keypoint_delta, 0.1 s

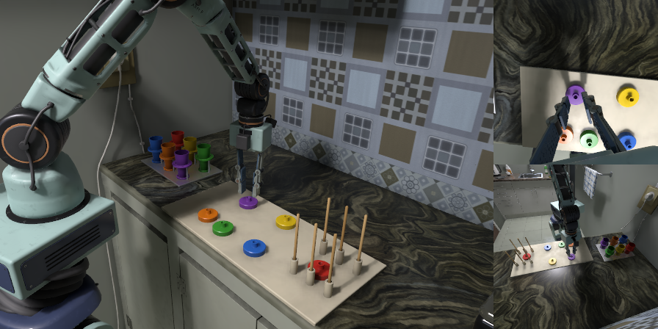R 15 494 934, -1 100 0, 89 1 -45, 30. Base. Camera 560, 1 42 91, 100 -2 0

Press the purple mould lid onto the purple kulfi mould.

R500517500500501500500501500 B500500500
